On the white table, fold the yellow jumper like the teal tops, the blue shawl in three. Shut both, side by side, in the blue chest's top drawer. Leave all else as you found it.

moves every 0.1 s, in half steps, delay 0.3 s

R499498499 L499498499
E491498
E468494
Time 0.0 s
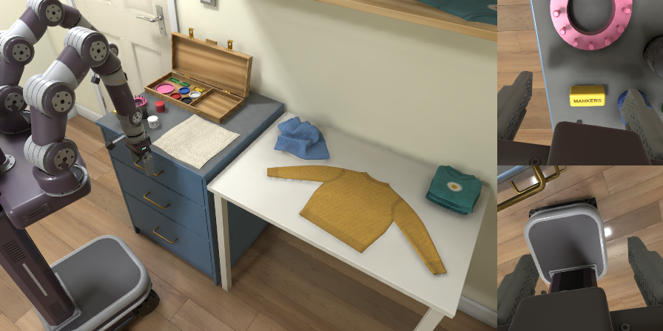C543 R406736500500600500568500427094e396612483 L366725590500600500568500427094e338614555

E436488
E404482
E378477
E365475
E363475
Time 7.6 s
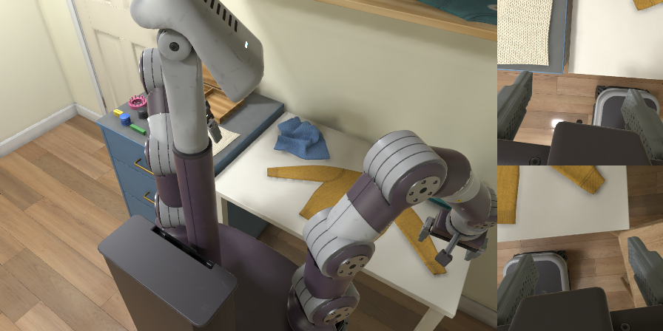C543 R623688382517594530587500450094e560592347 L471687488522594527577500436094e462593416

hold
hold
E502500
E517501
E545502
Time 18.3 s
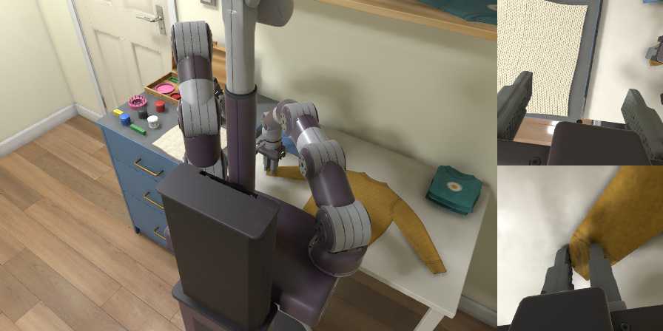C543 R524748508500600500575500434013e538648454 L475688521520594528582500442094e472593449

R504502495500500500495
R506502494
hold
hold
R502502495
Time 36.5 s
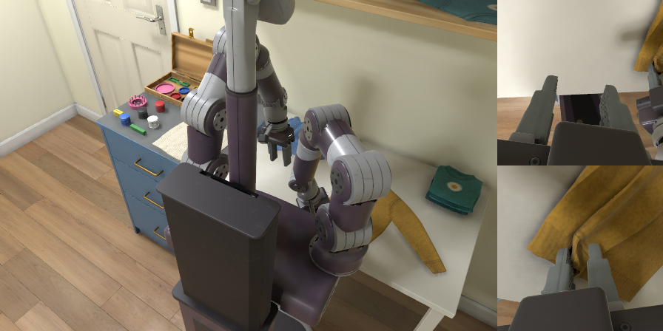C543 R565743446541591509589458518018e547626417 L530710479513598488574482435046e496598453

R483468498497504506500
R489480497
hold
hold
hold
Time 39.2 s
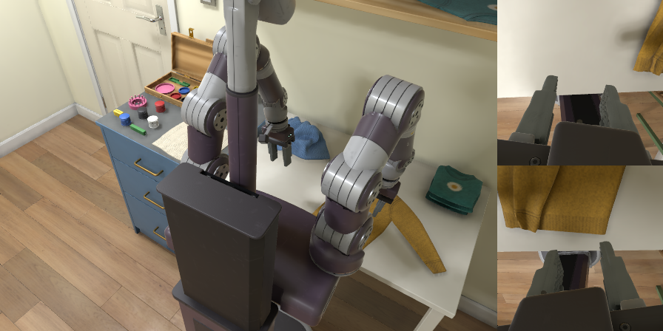C543 R592710429488599508586515451040e571597395 L531710479513598488574482435046e496598453

hold
B500498496
B500493484
B500485467
B500479452
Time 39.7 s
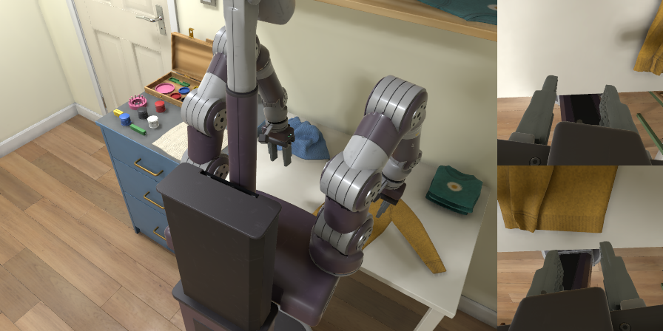C543 R593710428488599507586514450040e572597394 L531710479513598488574482435046e497598453

B500474442
B500471435
B500471435
R497498500 B499473439
B499477449
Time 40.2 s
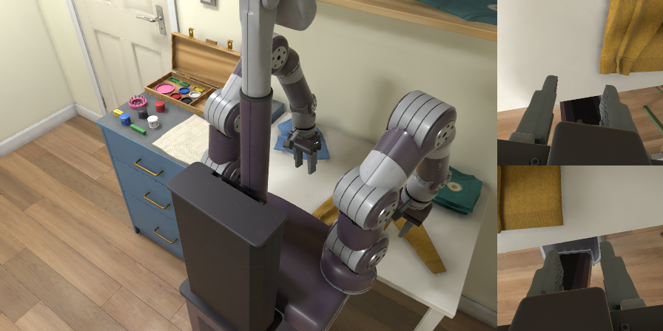C543 R609710405490599509575514435040e581597376 L557710466511598486560482422046e518598448

B500483462
B501491480
hold
hold
hold
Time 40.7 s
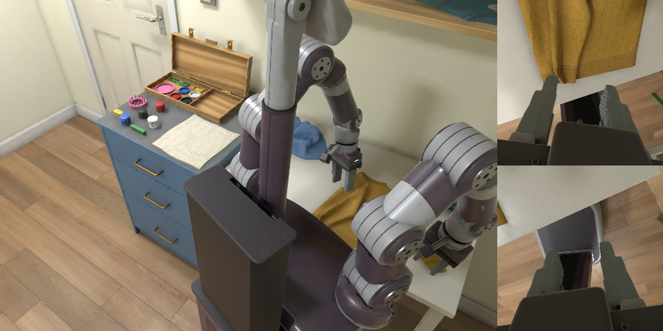C543 R619710382491599511563514424040e587597359 L578710451508599485547483413046e537598440

hold
hold
hold
hold
hold
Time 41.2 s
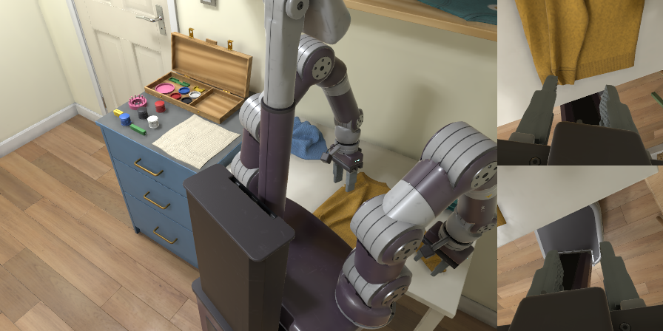C543 R619710383491599511563514424040e587597359 L578710451508598485547482413046e537598440

R523492482498498499500e514496499 L526506478502492501500
R547488466497496497500e525494495 L556512455505482504500e524502494
R557488459497496497500 L569514446506478505500
R559488458495498496500 L569514446506478505500
R558486459495496496500 L566514446505480504500
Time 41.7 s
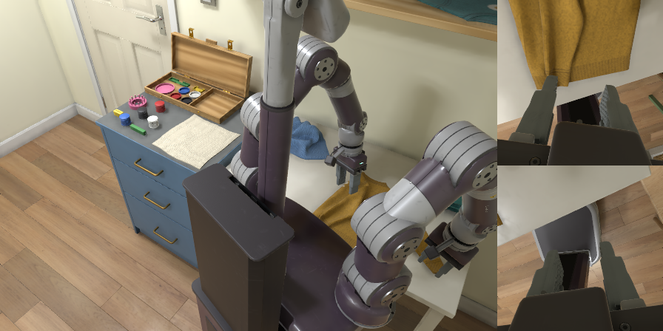C543 R623708379492599510564513424040e589596358 L583711447508599487552485416046e541599438

R556486461495496496500 L565514447504480501500
R555486463495496496500 L565514447504478501500
R555486463495496496500 L565516447503480503500
R552490466495498496500 L565520447503488503500
R547494469495498496500 L564526449502494501500
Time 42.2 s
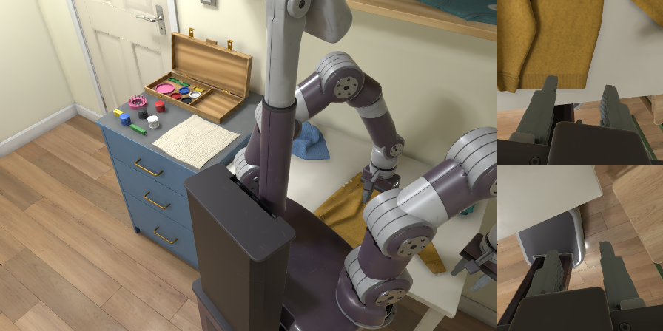C543 R639705368494600507567509426040e596597355 L602716432505600494569492428046e555605430

R543496471495498496500 L562528451503496500500
R543496471495498496500 L562528451503498500500
R542496472497498495500 L561528452502498501500
R542494472 L564526452
R542494472495500496500 L562528451500498500500
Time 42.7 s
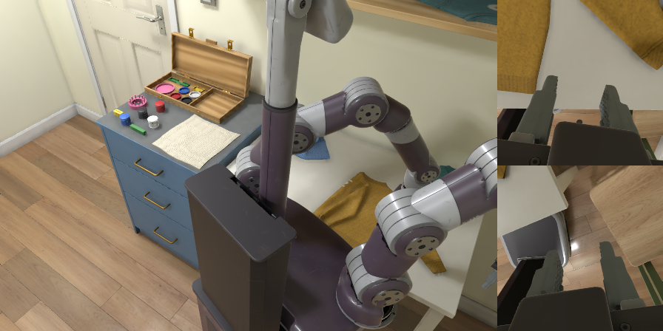C543 R653704359496600504569505428040e604600353 L620723418502600498574497433046e568617421

R542496472495498496500 L562528451502498501500
R542496472 L564528452
R540496474498498496500 L559526455503500500500
R524496484 L534516471
L511506491
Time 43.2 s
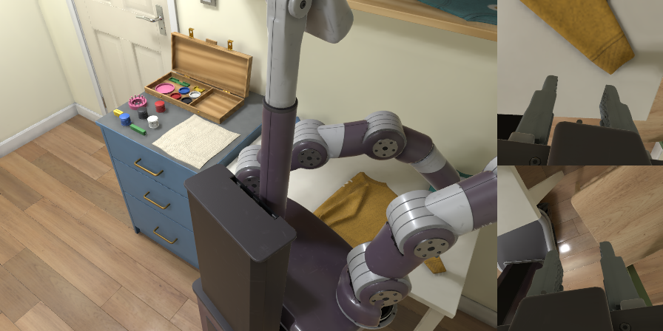C543 R665703351499600501570502429040e611603350 L637731404500600499575500434046e580634413

R496496502498500499500
hold
L500500500
L510516501
L522534502
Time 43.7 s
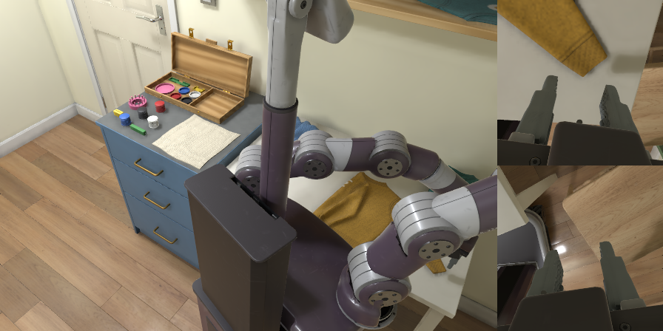C543 R668703349500600500570500429040e612604350 L642733400500600500575500434046e582641411

L520538507
L509524505
hold
hold
L498498499
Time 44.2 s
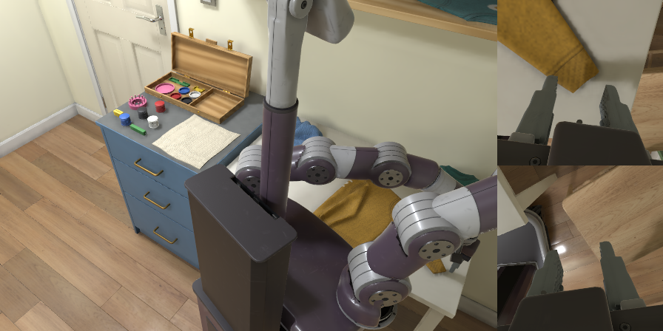C543 R669703349500600500570500429040e612604350 L646740401500600500575500434046e585650411

hold
R497498500
hold
hold
hold
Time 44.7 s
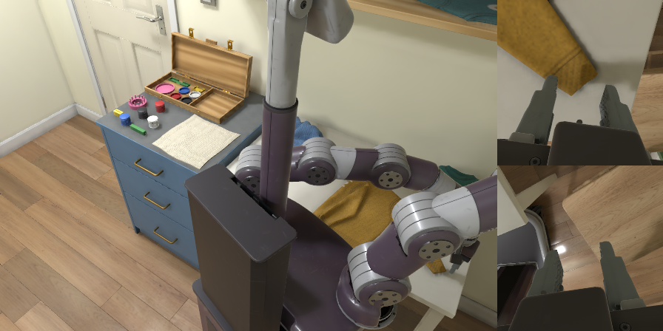C543 R668703349500600500570500429040e612604350 L646741401500600500575500434046e585650411

L496498499 B501499500
hold
Re503504500 L494498500e504492498
B501499500
L493498499
L494498500 B502499500
L494498500 B502498500
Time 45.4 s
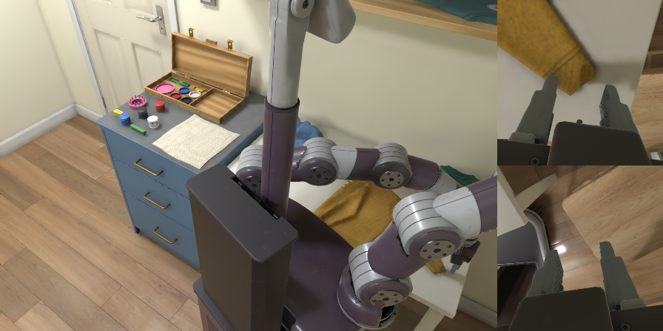C543 R669703349500600500570500429040e613604350 L646740401500600500575500434046e586649411

L492498501 B502498500
L490498499 B502498500
B503498500
L492498501
L492498501 B502498500
